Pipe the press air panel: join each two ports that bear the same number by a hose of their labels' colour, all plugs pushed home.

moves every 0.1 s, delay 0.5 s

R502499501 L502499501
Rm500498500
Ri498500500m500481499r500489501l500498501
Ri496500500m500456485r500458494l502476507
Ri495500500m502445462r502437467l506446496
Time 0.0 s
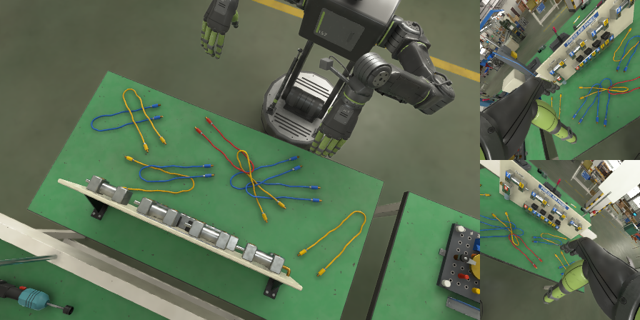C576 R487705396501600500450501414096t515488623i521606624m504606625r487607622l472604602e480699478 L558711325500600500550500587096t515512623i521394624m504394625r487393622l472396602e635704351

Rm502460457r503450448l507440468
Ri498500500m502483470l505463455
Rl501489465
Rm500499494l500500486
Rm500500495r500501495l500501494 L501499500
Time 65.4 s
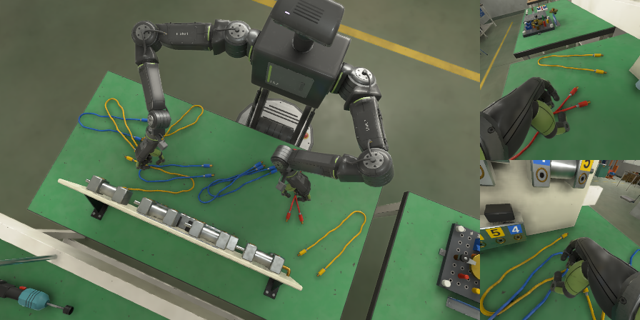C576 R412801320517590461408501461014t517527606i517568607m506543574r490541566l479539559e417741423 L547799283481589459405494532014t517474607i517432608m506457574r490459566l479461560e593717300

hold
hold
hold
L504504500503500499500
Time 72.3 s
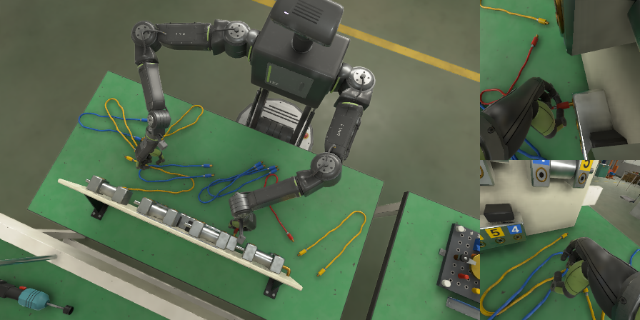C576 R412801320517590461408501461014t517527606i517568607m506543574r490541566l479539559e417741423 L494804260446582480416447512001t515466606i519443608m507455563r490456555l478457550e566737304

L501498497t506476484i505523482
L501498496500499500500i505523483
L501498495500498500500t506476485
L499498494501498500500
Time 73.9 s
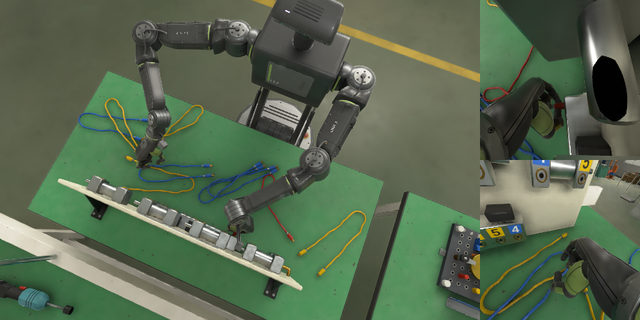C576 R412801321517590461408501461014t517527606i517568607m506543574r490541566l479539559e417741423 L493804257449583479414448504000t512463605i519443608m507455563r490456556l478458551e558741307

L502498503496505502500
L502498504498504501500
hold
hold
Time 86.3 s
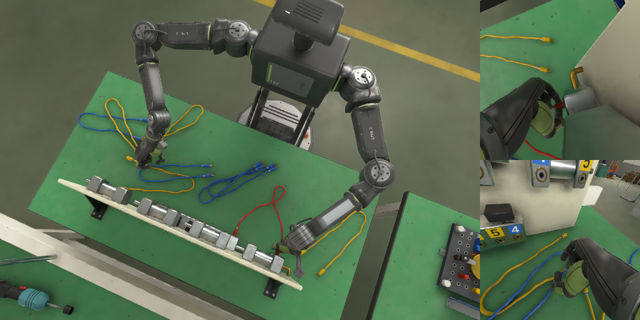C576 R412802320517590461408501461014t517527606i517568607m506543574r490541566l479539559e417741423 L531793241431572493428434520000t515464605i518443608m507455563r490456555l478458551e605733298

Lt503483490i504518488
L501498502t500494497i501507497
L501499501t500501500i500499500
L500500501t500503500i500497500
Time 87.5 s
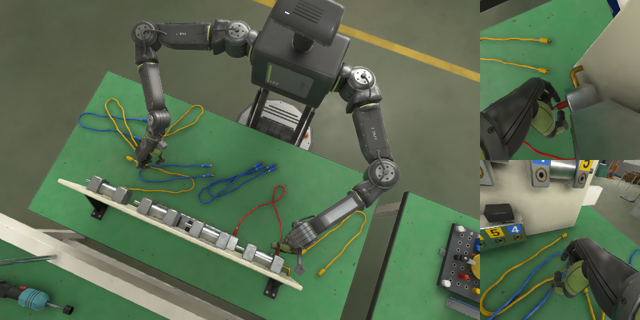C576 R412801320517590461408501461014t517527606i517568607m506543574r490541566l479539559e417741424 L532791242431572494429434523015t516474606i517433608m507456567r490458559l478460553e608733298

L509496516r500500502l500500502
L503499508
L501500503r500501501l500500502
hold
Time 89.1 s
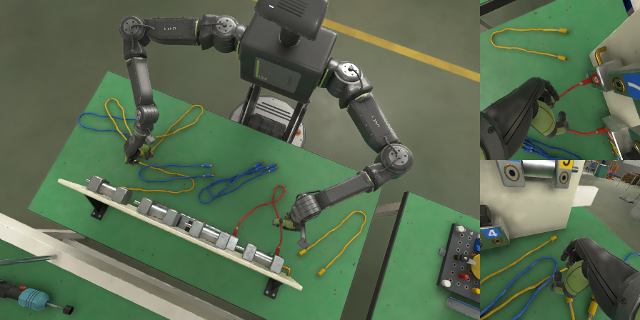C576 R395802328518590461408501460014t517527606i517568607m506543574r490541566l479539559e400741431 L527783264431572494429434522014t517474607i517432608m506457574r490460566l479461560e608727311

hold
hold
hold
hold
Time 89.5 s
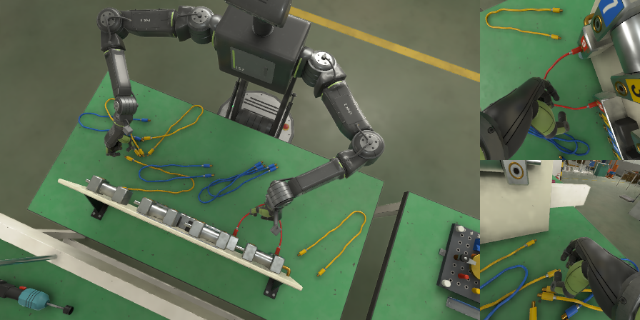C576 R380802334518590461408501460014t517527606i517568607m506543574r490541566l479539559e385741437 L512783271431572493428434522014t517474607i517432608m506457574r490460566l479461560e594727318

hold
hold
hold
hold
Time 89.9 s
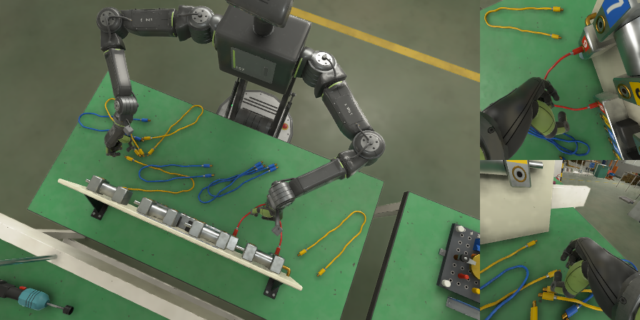C576 R382801333517591461408500460014t517527606i517568607m506543574r490541566l479539559e386741437 L514783270431572493429433522014t517474607i517432608m506457574r490460566l479461560e594727318

L508494496
L515488492498502498500
L524485485495506495500
L533486479492510492500
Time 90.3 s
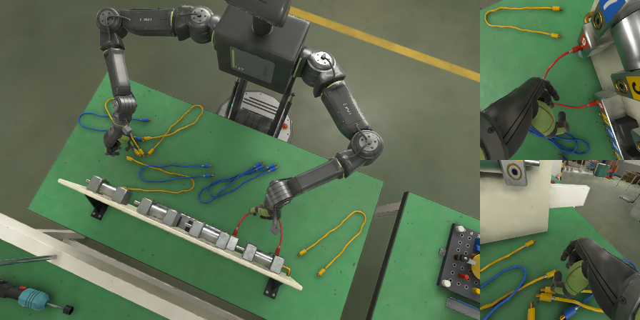C576 R381802334518590461408501460014t517527606i517568607m506543574r490541566l479539559e386741437 L513783271431572493428434522014t517474607i517432608m506457574r490460566l479461560e594727318

L540493475489512490500
L543500473487513489500
L543508472487513489500
L542514472487513490500
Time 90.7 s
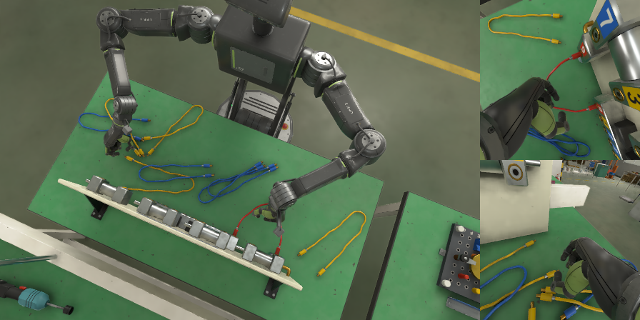C576 R381801334518590461408501460014t517527606i517568607m506543574r490541566l479539559e386741437 L519779267433574494427437527014t517474607i517432608m506457574r490460566l479461560e597726319

L540520474486513491500e518510509
L538525476485513491500e517510509
L533533480484513492500
L526539484484513493500
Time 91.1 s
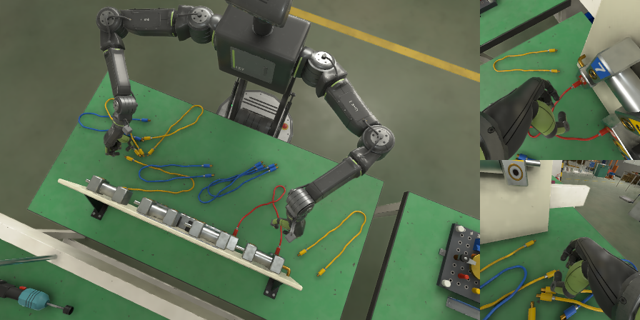C576 R381801334518590461408501460014t517527606i517568607m506543574r490541566l479539559e386741437 L537779255445583492426456551014t517474607i517432608m506457574r490460566l479461560e604727323

L519544489485513493500
L511542493486511495500
L505533498490508497500
L501521500495504499500
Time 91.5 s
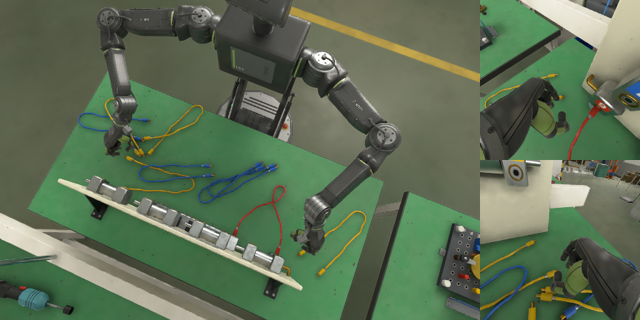C576 R381801334518590461408501460014t517527606i517568607m506543574r490541566l479539559e386741437 L553791244454587484434479572014t517474607i517432608m506457574r490460566l479461560e611732326

L500510501498501500500
hold
hold
hold
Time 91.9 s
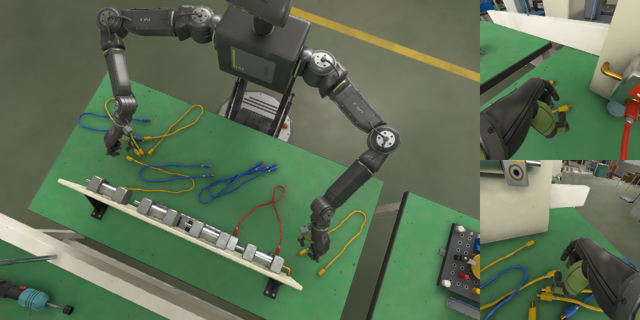C576 R381801334518590461408501460014t517527606i517568607m506543574r490541566l479539559e386741437 L559808240458587475446498584014t517474607i517432608m506457574r490460566l479461560e614740328

hold
hold
L499498501
hold
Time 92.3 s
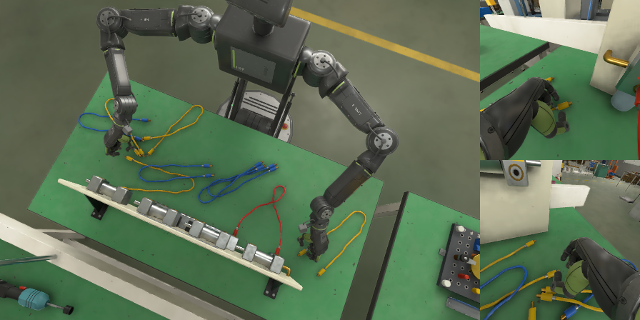C576 R381801334518590461408501460014t517527606i517568607m506543574r490541566l479539559e386741437 L559811240457587474447500585014t517474607i517432608m506457574r490460566l479461560e614741328

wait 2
L501502496
L503505493500501500500
L502508495
L502510499
L501510501
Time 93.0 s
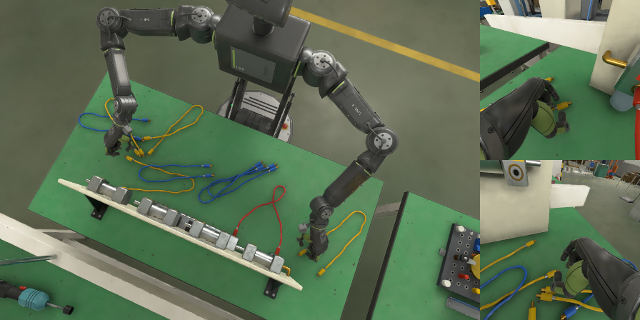C576 R381801334518590461408501460014t517527606i517568607m506543574r490541566l479539559e386741437 L559811240457587474447500585014t517474607i517432608m506457574r490460566l479461560e614741328

L500507501
L500503501
L500500501
hold
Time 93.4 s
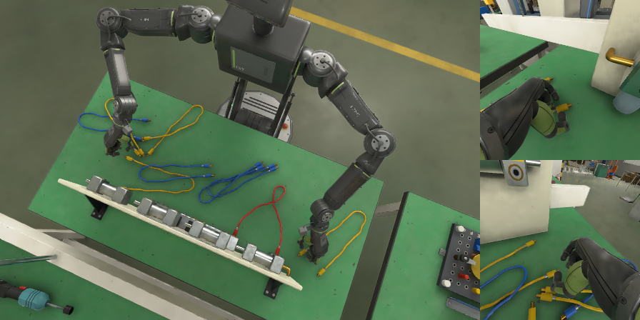C576 R381801334518590461408501460014t517527606i517568607m506543574r490541566l479539559e386741437 L560815237457587474448500585014t517474607i517432608m506457574r490460566l479461560e612743327

hold
hold
L500500502t500495500i500505500
L499500503
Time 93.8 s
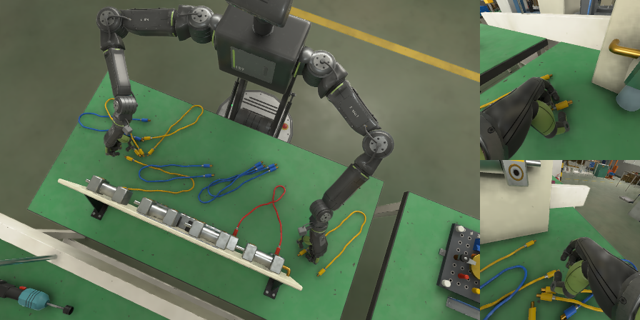C576 R381801334518590461408501460014t517527606i517568607m506543574r490541566l479539559e386741437 L560817238457587474448500585014t517474607i517432608m506457574r490460566l479461560e611744326

Li500505500
Li501505500
L500501501t500499500i501505500
Lt500498500i501505500
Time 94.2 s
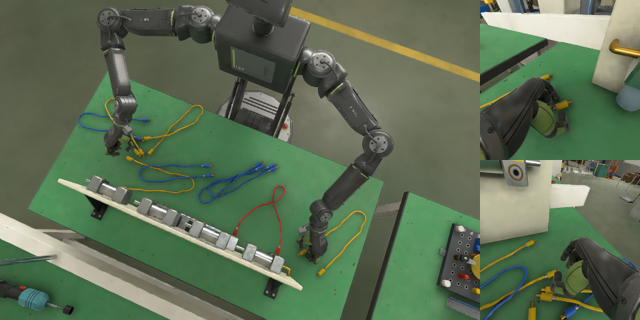C576 R381801334518590461408501460014t517527606i517568607m506543574r490541566l479539559e386741437 L560817238457587474448500585013t517473607i517433608m506457574r490460566l479461560e611744326

Lt500497500i500505500
Lt500496500i499500500
Lt500492496i501508496m500500499r500500499l500500499
Lt502483490i504517489m500500497r500500497l500500497
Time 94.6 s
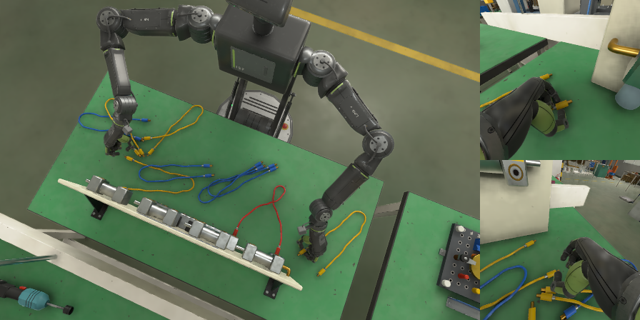C576 R381801334518590461408501460014t517527606i517568607m506543574r490541566l479539559e386741437 L559817238457587474448500585005t518469606i518440608m506457574r490460566l479461560e611744326

L501500500t503477485i505523484
L500494501m500500497r500500497l501500497
L499485502t503477486m500500497r500500497
L498470503502497500500t502481489i504519488m500500497r500500497l501499498e503485501
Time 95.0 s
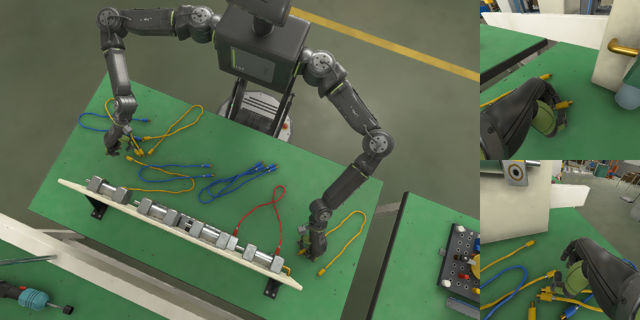C576 R381801334518590461408501460014t517527606i517568607m506543574r490541566l479539559e386741437 L559817238457587474448500585002t518466606i518442608m506457574r490460566l479461559e611744326

Re499499499 L497459507504494499500t501485492i503516491m500500497r500500497l500500498e503480502
L493453514505493499500t501489494i502513493m500500497r500500497l500500498e504480503
Re500502499 L489453522506493499500t502486492i503515491m500500497l500500498e503481503
L485454528506492499500t502484490i502517489m500500497r500499498l500499498
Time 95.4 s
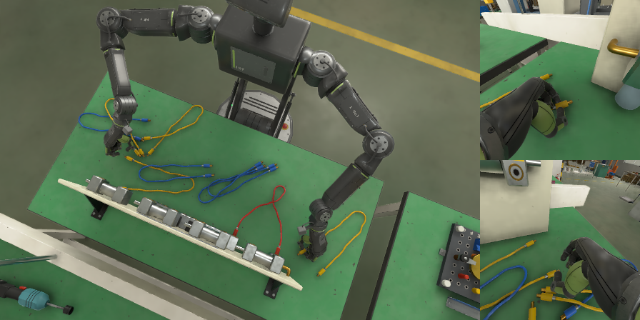C576 R381801334518590461408501460014t517527606i517568607m506543574r490541566l479539559e386741437 L559814238457587474448500585000t518465606i519443607m506457570r490460562l479461556e612743327

L482460533506492499500t503481488i501519487
L478464534504492499500t504479486i504521485m500499498l500499499
L472467534503492499500t504477485i505522484r499499499l500499499
L465474532502492498500m500499499
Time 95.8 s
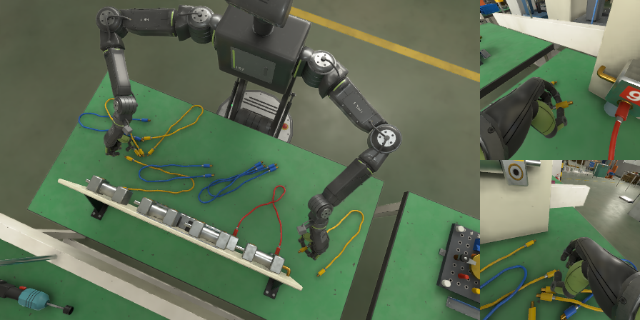C576 R381801334518590461408501460014t517527606i517568607m506543574r490541566l479539559e386740437 L556796244461589476440495580000t517465606i521443608m506457566r491460558l479460553e614734328

L459481529501492498500r499499499l500499499
L453489526499492498500r500498499e458484480
L450496522498492498500
L449504519496492497500t504479486i505521485
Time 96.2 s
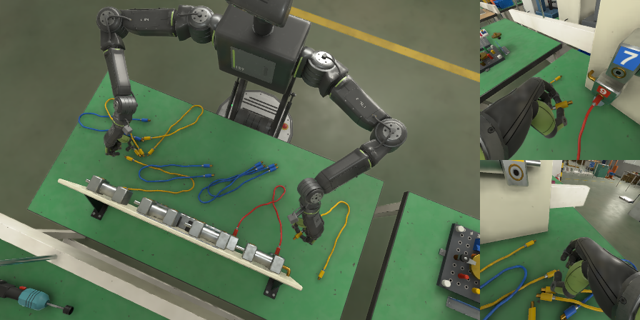C576 R381801334518590461408501460014t517527606i517568607m506543574r490541566l479539559e386741437 L547780258465591477430491571000t517465606i518443608m506456563r490459557l478459552e612728328

L450511517494492496500t503483490i504517489m500499499r500499499
L454520515493492495500t502487493i503514492m500499498r500499498l500499499
L457528513492492494500t501490495i502511494m500499499r500499499
L461535510491492493500
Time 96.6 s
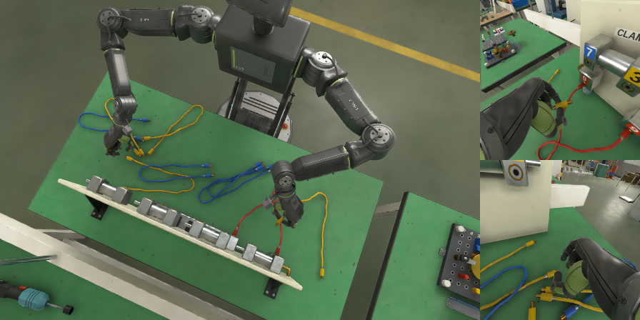C576 R381801334518590461408501460014t517527606i517568607m506543574r490541566l479539559e386741437 L528776268471591472422494562000t517465606i518443608m506455563r490457556l478458551e595722320

L465538507491492492500m500500501l500501501e433519503
L469538502490493492500e434518510
L473533496491494493500t502488494i503512493r500500501
L482523494494496495500t502485492i503515491
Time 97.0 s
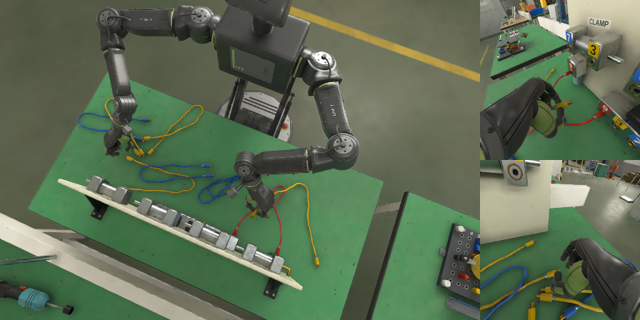C576 R381801334518590461408501460014t517527606i517568607m506543574r490541566l479539559e386741437 L507784274482590460415506552002t518465606i518443608m506454561r490456555l478457550e568725313

L491512493497498498500t503483491i504517489l501500500
L497505495t503484491i504516489
L500501497500500500500t502488494i502512493r499500499
L500499499t501489495i502511494
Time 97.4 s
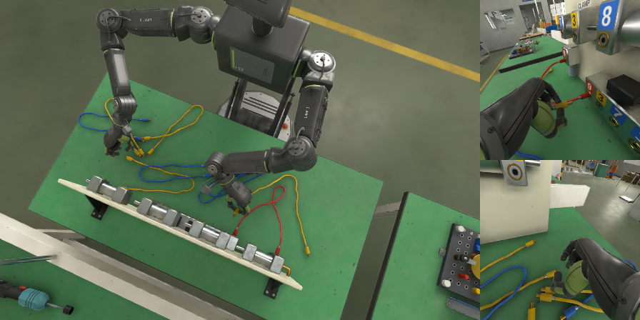C576 R381802334518590461408501460014t517527606i517568607m506543574r490541566l479539559e386742437 L493800275497584446411523540002t517465606i518443608m506454562r490456555l477458551e540735316

Lt502489495i501511493
L501499500
hold
hold
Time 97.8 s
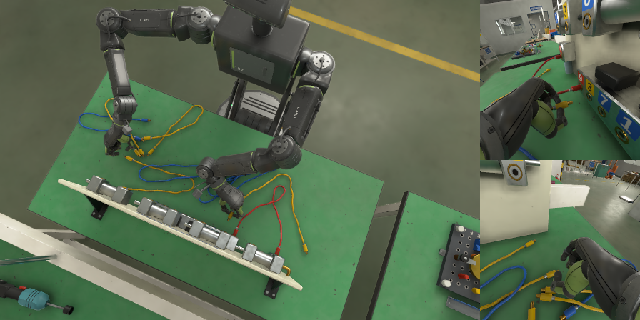C576 R381801334518590461408501460014t517527606i517568607m506543574r490541566l479539559e386741437 L491804272500583444411526538002t518465606i520443608m506454562r490456555l478458551e535739318

hold
hold
hold
hold
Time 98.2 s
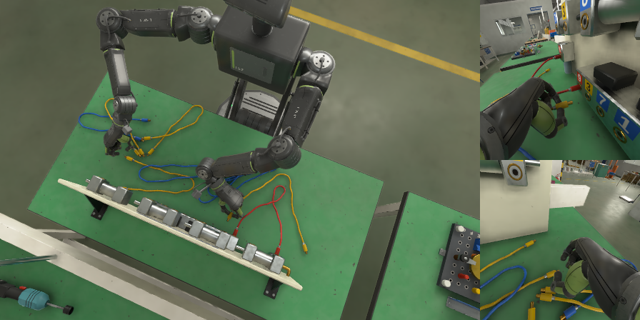C576 R381801334518590461408501460014t517527606i517568607m506543574r490541566l479539559e386741437 L490804272500583444411526538002t518466606i518443608m506454562r489456555l478458551e535739318

L502499501
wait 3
L499500494501497500500
L497500488503495499500
L495500486504494498500
L493499486504495498500
L494499488502497499500e487512509
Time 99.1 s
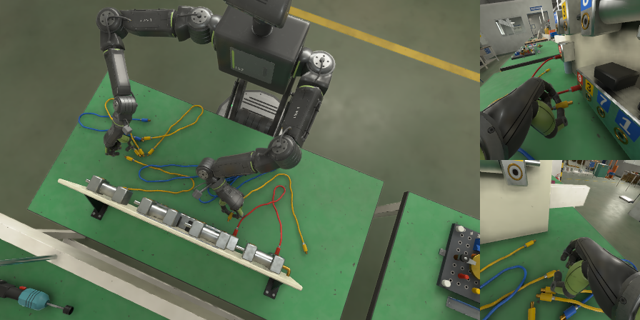C576 R381801334518590461408501460014t517527606i517568607m506543574r490541566l479539559e386741437 L490804272500583444411526538002t518466606i519443608m506454562r489456555l478458551e535739318

L497499491e493513505
L499498491e495510504
L499499493e495508504
L499498496
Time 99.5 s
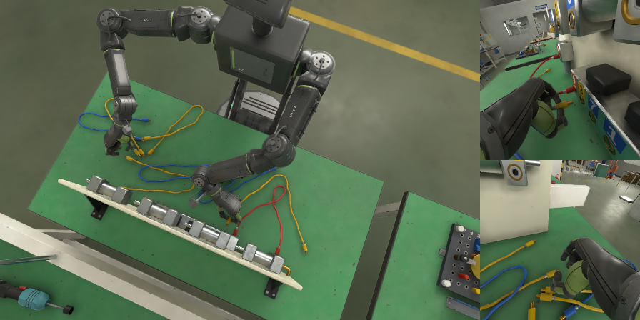C576 R381802334518590461408501460014t517527606i517568607m506543574r490541566l479539559e386741437 L488805266507586449409526532002t518466606i519443608m506454562r489456555l478458551e529742321

Lt503487494i503513492r500500501
Lt503484492i503516490
Lt504482490i504518488
Lt504480488i504519486
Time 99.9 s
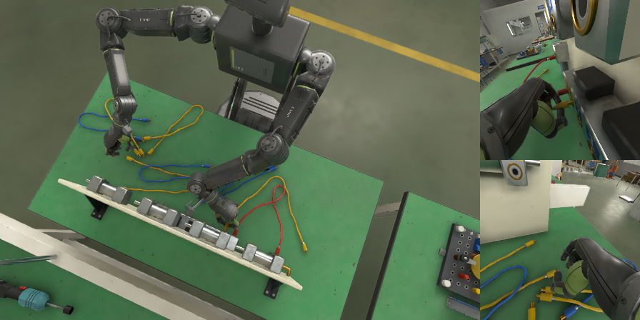C576 R381801334518590461408501460014t517527606i517568607m506543574r490541566l479539559e386741437 L487805262508586450409526531002t517466606i519443608m506454562r489456555l478458551e526746323

Lt505478486i505521484
Lt505477486i505522484
L500498499
L499497498500499501500
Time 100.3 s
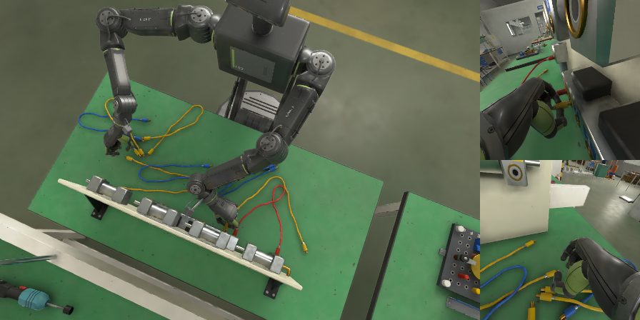C576 R381801334518590461408501460014t517527606i517568607m506543574r490541566l479539559e386741437 L487805262507586449409526531001t517465606i519443608m506454562r490457556l478458551e526747323

L499497496499498501500e494508504
L498497494499498501500e491509506
L497498492499497500500e485510511
L496497491498497500500e481510514
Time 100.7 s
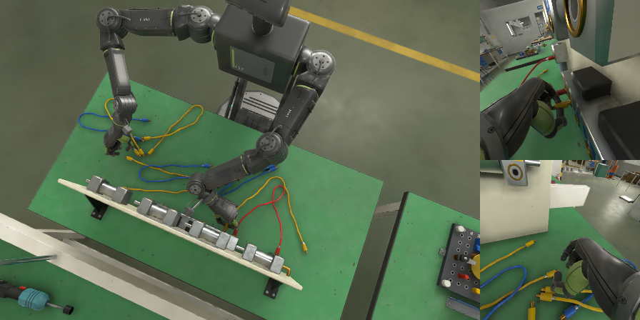C576 R381801334518590461408501460014t517527606i517568607m506543574r490541566l479539559e386741437 L486805262507586449409526531001t517465605i519443607m506454562r490456556l478458551e526747323

L495498490498497501500t505478485e479511516
L495498489499497501500
L496500491
L497499492499499501500
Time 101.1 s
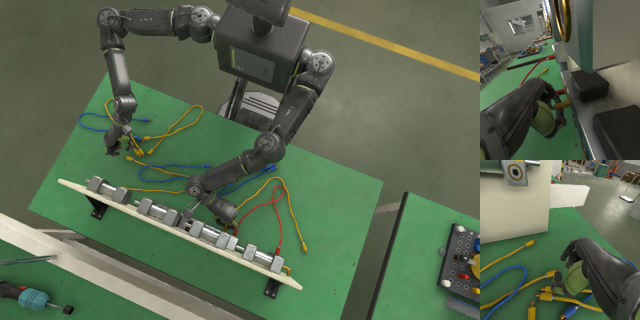C576 R381801334518590461408501460014t517527606i517568607m506543574r490541566l479539559e386741437 L486804261509586449407526528001t515465605i519443607m506454562r490456556l478458551e523750325

hold
L498499493499501500500
hold
hold
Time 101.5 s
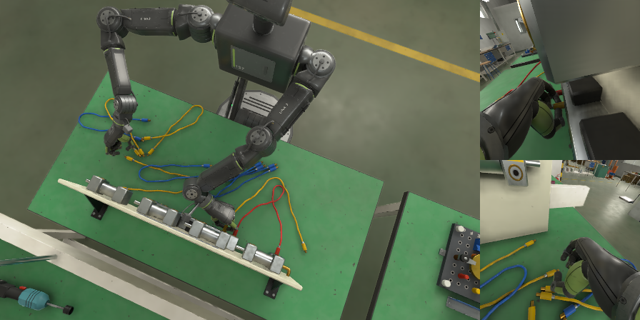C576 R381801335518590461408501460014t517527606i517568607m506543574r490541566l479539559e386741437 L485804259511585449406526523000t512463604i518442607m506454562r490456556l478458551e516753331

L500500497501505499500
L503499501502508499500
L503499503502507500500e526495479
L503499504501504500500
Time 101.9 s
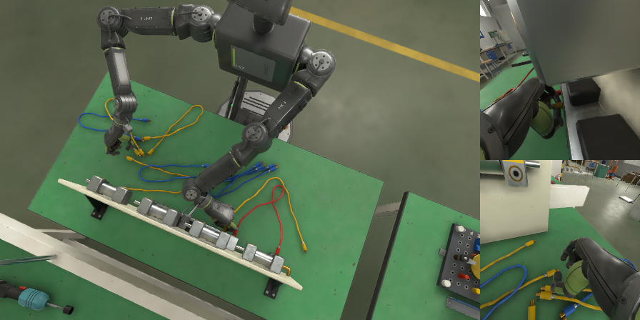C576 R381801335518590461408500460014t517527606i517568607m506543574r490541566l479539559e386741437 L484804259511585449406526521000t511463604i518442607m506454562r490456556l478458551e514754334

L502498504501503500500
hold
hold
L501498501t504483490i504519488
